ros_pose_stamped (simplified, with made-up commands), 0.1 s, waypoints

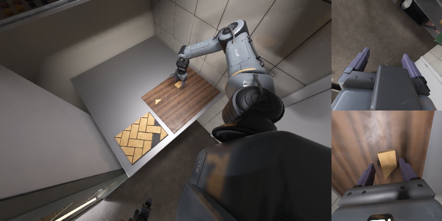R 334 -638 67, 0 1 -100, 92 -39 0, 69. L 169 249 37, 0 0 -100, 0 -100 0, 94. Base. Head -64 67. Camera 185 -52 842, 17 -35 -92, -90 -43 0
right_pose: {position: {x: 0.3345, y: -0.6377, z: 0.0669}, orientation: {x: -0.833, y: -0.554, z: -0.002, w: 0.003}}
right_gripper: {position: 0.0686}
left_pose: {position: {x: 0.1694, y: 0.2495, z: 0.0369}, orientation: {x: 1.000, y: 0.000, z: 0.000, w: 0.000}}
left_gripper: {position: 0.0940}
base: {forward: 0.0000, left: 0.0000, turn_left: 0.000}
head: {pan: -1.121, tilt: 1.170}

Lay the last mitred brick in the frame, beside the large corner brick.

right_pose: {position: {x: 0.3340, y: -0.6464, z: 0.0662}, orientation: {x: -0.830, y: -0.557, z: 0.000, w: -0.001}}
left_pose: {position: {x: 0.1698, y: 0.2496, z: 0.0374}, orientation: {x: 1.000, y: 0.000, z: 0.000, w: 0.000}}
head: {pan: -1.103, tilt: 1.170}
